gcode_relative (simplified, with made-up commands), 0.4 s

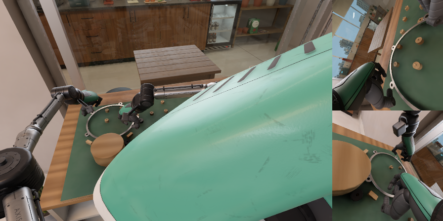R 645 28 28, 2 -5 -100, 80 60 -1, 10, tips 17 29 107, 18 65 107, 7 44 74, -10 40 66, -21 39 59. L 824 170 33, 30 17 -94, -61 79 -5, 22, tips 17 -22 106, 17 -73 108, 7 -44 74, -10 -40 66, -21 -39 59. Base. Camera 81 94 569, 71 -29 -64, -39 -92 -1

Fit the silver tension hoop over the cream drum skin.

T1 G91 G1 X1.2 Y1.3 Z-1.2 A-0.1 B-0.2 C0.7 S10.6
T2 G91 G1 X1.8 Y0.8 Z-0.9 A0.4 B0.0 C-0.4 S22.0
